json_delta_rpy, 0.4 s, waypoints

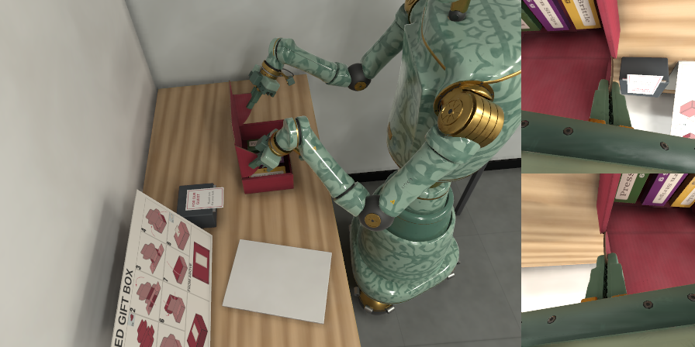R 592 -134 157, 55 31 -77, -49 87 0, 2. L 558 126 158, 62 -14 -77, 23 97 0, 2. Base. Camera 414 914 1099, 10 -62 -78, -99 -6 -8

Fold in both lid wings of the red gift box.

{"right": {"position": {"x": 8.0, "y": 16.6, "z": -3.7}, "rotation": {"roll": 0.1, "pitch": -2.2, "yaw": -22.0}, "grip": 0.00}, "left": {"position": {"x": 13.5, "y": -21.0, "z": -2.7}, "rotation": {"roll": 0.1, "pitch": -2.6, "yaw": 21.8}, "grip": 0.00}}
